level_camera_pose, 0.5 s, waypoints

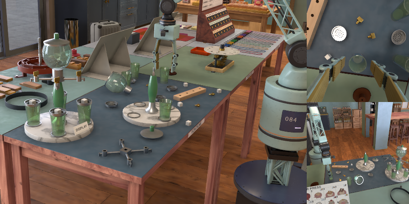R 96 644 2243, 0 100 0, -90 0 44, 87. Camera 738, 2 36 93, 100 -5 0
R524661811500600500410500544087

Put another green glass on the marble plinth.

R524662811499600500410500544087
